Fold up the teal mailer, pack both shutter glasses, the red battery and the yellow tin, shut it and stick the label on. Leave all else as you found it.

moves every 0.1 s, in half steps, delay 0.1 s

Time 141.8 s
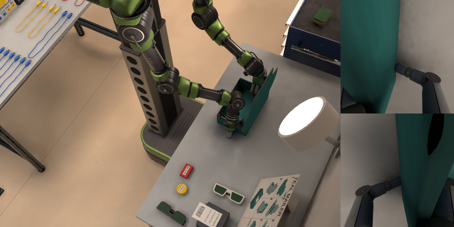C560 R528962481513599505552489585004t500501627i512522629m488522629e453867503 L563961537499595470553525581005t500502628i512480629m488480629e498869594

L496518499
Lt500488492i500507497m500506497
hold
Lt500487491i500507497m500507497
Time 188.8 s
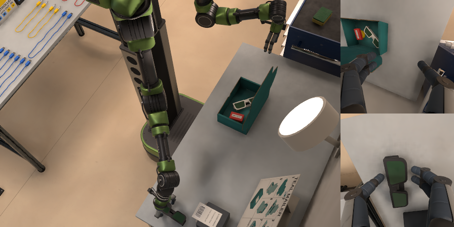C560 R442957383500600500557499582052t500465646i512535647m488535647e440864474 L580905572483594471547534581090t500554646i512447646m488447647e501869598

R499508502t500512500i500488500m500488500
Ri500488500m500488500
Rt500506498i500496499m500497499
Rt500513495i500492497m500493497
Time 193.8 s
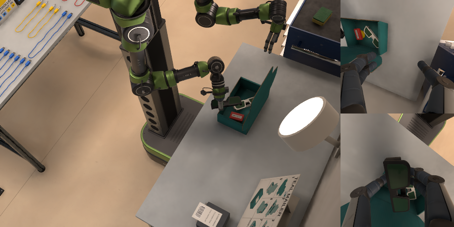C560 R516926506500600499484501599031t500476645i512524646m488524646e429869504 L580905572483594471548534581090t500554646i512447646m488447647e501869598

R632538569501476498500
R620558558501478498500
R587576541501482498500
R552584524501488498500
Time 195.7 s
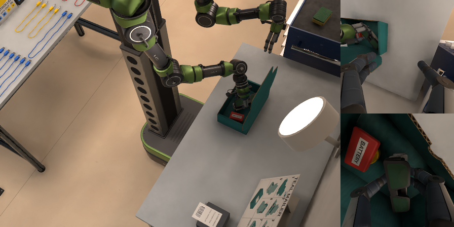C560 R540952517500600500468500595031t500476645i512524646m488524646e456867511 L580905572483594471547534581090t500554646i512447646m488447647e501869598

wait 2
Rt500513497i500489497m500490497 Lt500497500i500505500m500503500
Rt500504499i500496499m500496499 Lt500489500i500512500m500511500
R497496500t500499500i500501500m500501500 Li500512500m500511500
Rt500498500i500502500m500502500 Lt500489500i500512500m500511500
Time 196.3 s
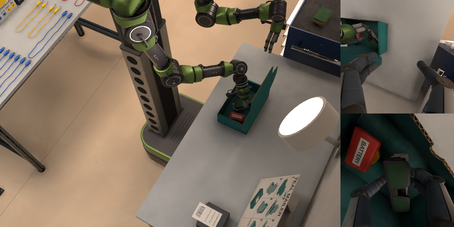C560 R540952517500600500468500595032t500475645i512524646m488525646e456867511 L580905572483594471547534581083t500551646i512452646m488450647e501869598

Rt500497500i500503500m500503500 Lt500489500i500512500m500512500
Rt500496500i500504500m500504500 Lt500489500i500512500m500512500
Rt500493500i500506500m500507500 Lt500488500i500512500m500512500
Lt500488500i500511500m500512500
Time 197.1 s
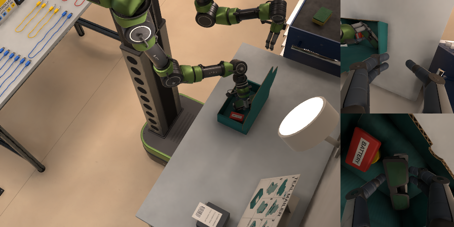C560 R540952517500600500468500595049t500466645i512533646m488533646e456867511 L580905572483594471547534581028t500522644i512477646m488477645e501869598

Lt500503502i500499501m500499502
Li500498501
hold
R498498499
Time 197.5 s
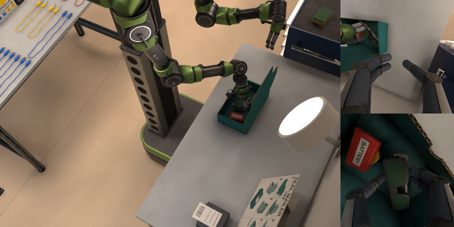C560 R540952517500600500468500595050t500466645i512533646m488533646e456867511 L580905572483594471547534581027t500523645i512478646m488478647e501869598

R498490499 Lm500499500
R498456499
R497418498501504498500
R493396489509524489500
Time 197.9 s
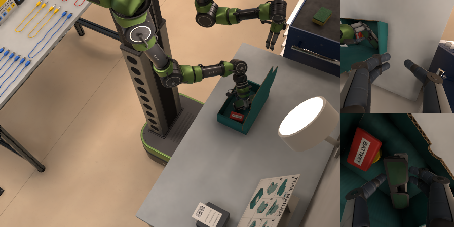C560 R540948517500600500468500595050t500466645i512533646m488533646e454867511 L580905572483594471547534581030t500524646i512477646m488477647e501869598

R487396477516544480500
R482408462524562473500
R479418450527570470500
R476428440527572470500
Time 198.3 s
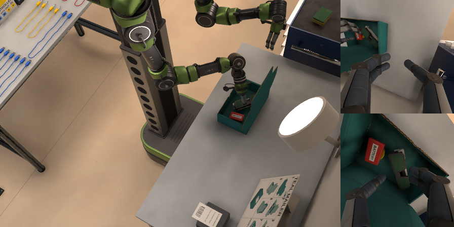C560 R539931513513599508492493599050t500466645i512533646m488533646e444869507 L580905572483594471547534581030t500524646i512477646m488477647e501869598

R476436434527572470500
R475442432527572470500
R474444430525572469500
R472446429525572469500
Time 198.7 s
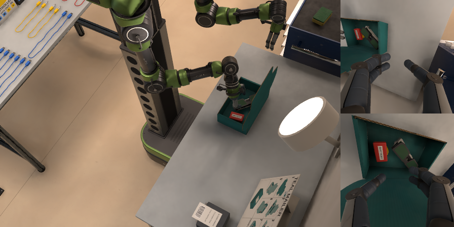C560 R535920503535593513531475592050t500466645i512533646m488533646e434869505 L580905572483594471547534581030t500524646i512477646m488477647e501869598

R471446431525572469500
R472446432527572470500
R474446430527572470500
R475446432525572469500
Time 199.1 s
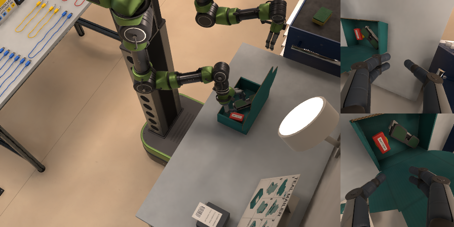C560 R531911491556583507559455567050t500466645i512533646m488533646e424868506 L580905572483594471547534581030t500524646i512477646m488477647e501869598

R477446433525572469500
R481444434525572469500
R484442436525570469500
R496438441525570469500
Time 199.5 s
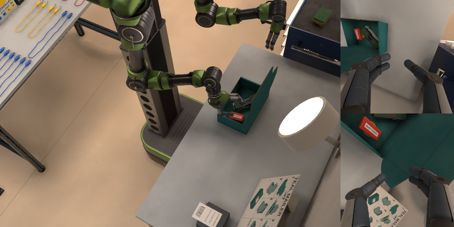C560 R528901479570571491570435530050t500466645i512533646m488533646e419868510 L580905572483594471547534581030t500524646i512477646m488477647e501869598

R510436446526570467500
R530434460526572467500
R541438471527568470500
R541450484522554476500
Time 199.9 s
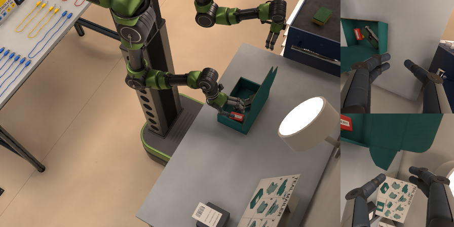C560 R531890469574560470560421491050t500466645i512533646m488533646e422868509 L580905572483594471547534581030t500524646i512477646m488477647e501869598

R530464491514538483500
R517480495507522491500
hold
hold
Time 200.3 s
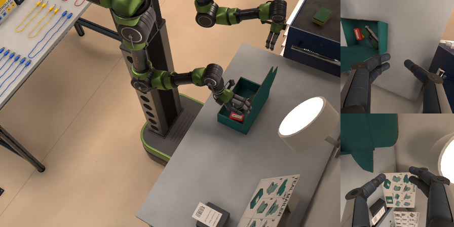C560 R536885467572556459549417473050t500466645i512533646m488533646e426869508 L580905572483594471547534581030t500524646i512477646m488477647e501869598

hold
hold
hold
hold
B499501500
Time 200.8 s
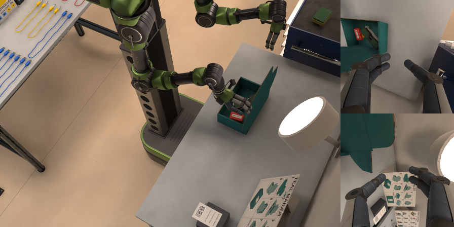C560 R536884467572556458548417472050t500466645i512533646m488533646e426869508 L580905572483594471547534581030t500524646i512477646m488477647e501869598

B492506498
B481515495
B471524492
B469527492
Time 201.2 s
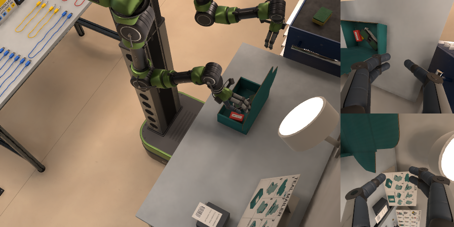C560 R533885470571556458548417471050t500466645i512533646m488533646e424869512 L578905575483594472548533581030t500524646i512477646m488477647e499869602

B475522494
B487511497
hold
hold
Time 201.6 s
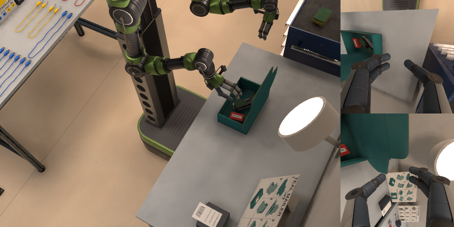C560 R527883485571555456547417472050t500466645i512533646m488533646e419869525 L573904589483594470549535580030t500524646i512477646m488477647e496869613

hold
hold
hold
hold
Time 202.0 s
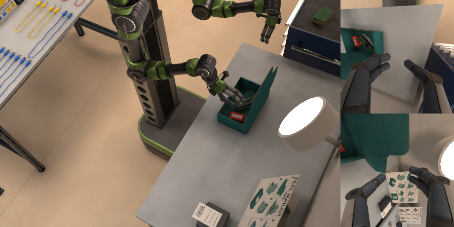C560 R528885479571556457548417470050t500466645i512533646m488533646e420869524 L575905583482594472549533580030t500524646i512477646m488477647e496869612

hold
hold
hold
hold
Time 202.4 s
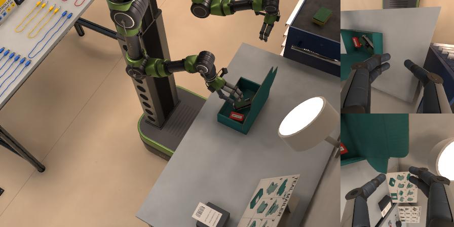C560 R528884482571556457548417471050t500466645i512533646m488533646e419869525 L574905586482594471549534580030t500524646i512477646m488477647e496869613

hold
hold
R511496512 L500498484496514492500
R529498515 L505498465491528485500
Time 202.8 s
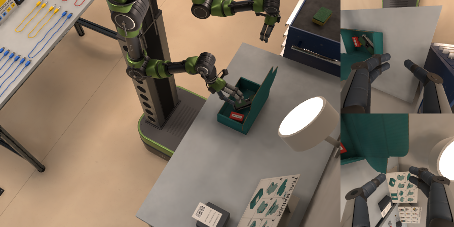C560 R528884482571556457547417471050t500466645i512533646m488533646e420869524 L574905585483594471551534579030t500524646i512477646m488477647e496869613

R543498519 L510498446486538479500
R547500517 L512498438486542476500
R548498520 L515498427482550471500
R547498522 L515498417481558467500
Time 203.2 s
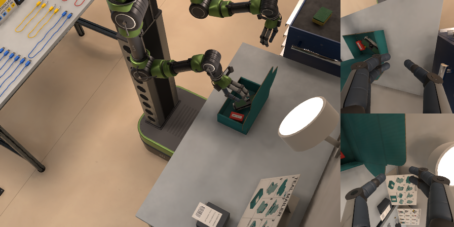C560 R536884485571556456547417471050t500466645i512533646m488533646e426869522 L577905575487594468573531561030t500524646i512477646m488477647e493869613

R547496525 L514498409477566464500
R548496523 L514498409476568463500
R545496521 L513498416477562464500
R542498518500498500500 L515498427481552469500
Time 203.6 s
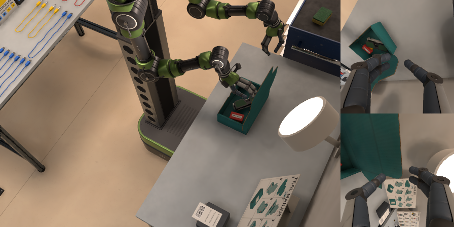C560 R545884488571556456547417471050t500466645i512533646m488533646e434869521 L579905559492591460595519525030t500524646i512477646m488477647e491869614

R532498515 L513498436483546473500
R522498510 L511498442484542475500
R515498507 L509498451486536479500
R511498506 L507498459488528483500
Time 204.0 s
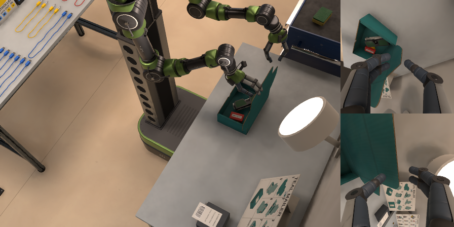C560 R550884490571556457548417471050t500466645i512533646m488533646e438869520 L582905549494588454600506499030t500524646i512477646m488477647e491869613

R506498505 L503498474493518489500
hold
hold
L497500500498500499500
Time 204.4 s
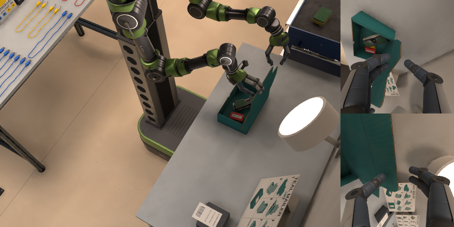C560 R551884491571556457548417471050t500466645i512533646m488533646e440868520 L582905545494587451600502491030t500524646i512477646m488477647e492869613

hold
hold
hold
R497508500t500504500i500496500m500496500
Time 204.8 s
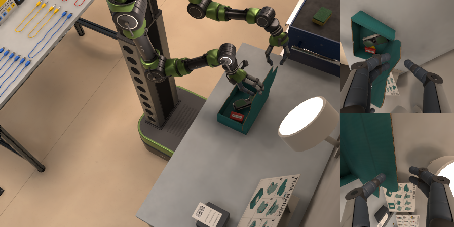C560 R551884491571556457548417471050t500466645i512533646m488533646e440868520 L582905545494587451600501491030t500524646i512477646m488477647e492869613

R497518500
R499526502t500504500i500496500m500496500
R499526502t500504500i500496500m500496500
R498518503t500504500i500496500m500496500
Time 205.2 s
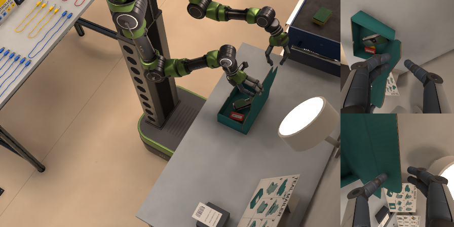C560 R551887491571556457548417471041t500471645i512529646m488528646e438869521 L582905545494587451600501491030t500524646i512477646m488477647e492869613

R495510503t500504500i500496500m500496500
R493502502t500504500i500496500m500496500
R493500502t500504500i500496500m500496500
R493498502t500504500i500496500m500496500
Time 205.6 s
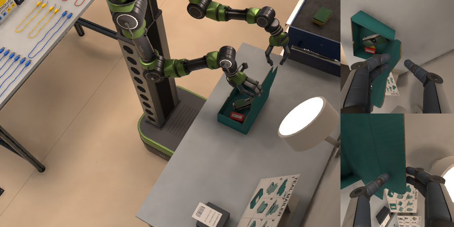C560 R551889491571556457548417471031t500476645i512524646m488524646e437869521 L582905545494587451600501491030t500524646i512477646m488477647e492869613

R492498504t500504500i500496500m500496500
R492498504t500504500i500496500m500496500
R492500504t500504500i500496500m500496500
R491502505t500504500i500496500m500496500
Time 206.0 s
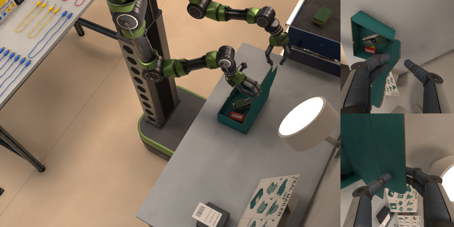C560 R550889492571556457548417471022t500480645i512520646m488520646e436869521 L582905545494587451600501491030t500524646i512477646m488477647e492869613

R487502507t500504500i500496500m500496500
R484502510t500504500i500496500m500496500
R483502509t500504500i500496500m500496500
R483504509t500504500i500496500m500496500
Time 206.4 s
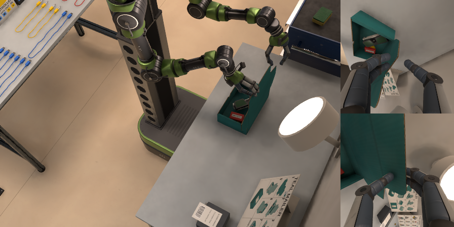C560 R548889493571556457548417471014t500485645i512516646m488516646e434869521 L582905545494587451600501491030t500524646i512477646m488477647e492869613

R483504509t500504500i500495500m500496500
R483504509t500503499i500497499m500497499
R483504509t500513494i500489496m500489496
R483504509t500522488i500482492m500482492
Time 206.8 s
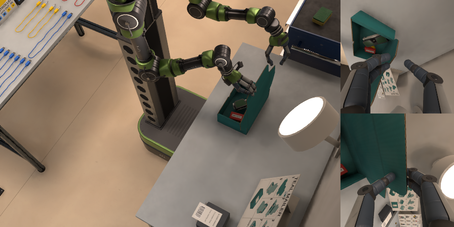C560 R545890495571556457548417471007t500489644i512513646m488513646e431869522 L582905545494587451600501491030t500524646i512477646m488477647e492869613

R481506511500500497500t500523487i500481491m500481491
R477514513491500485500i500480490m500480490
R473524514484500472500t500518490
R472534516477500461500
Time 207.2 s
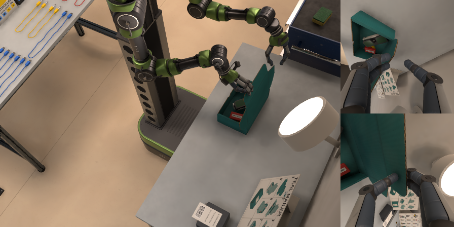C560 R542892496574550455542413474000t500495641i512511645m488511645e424869522 L582905545494587451600501491030t500524646i512477646m488477647e492869613

R473544514475500457500i500480490m500480490
R476558511474500456500t500515493i500479490m500479490
R481570508472500458500
R489580504474500459500t500511495i500478489m500478489
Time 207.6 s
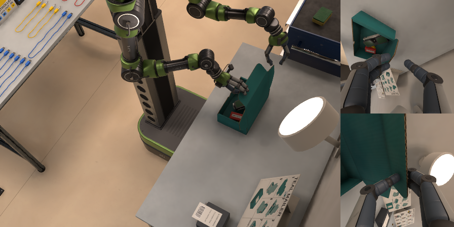C560 R538898499583522449519402488000t500498640i512511645m488511645e409867521 L582904546495587451600501491030t500524646i512477646m488477647e492869613

R498580499476498460500
R504568495481498467500
R508552493486498476500t500514492i500480490m500480490
R511540493491498483500
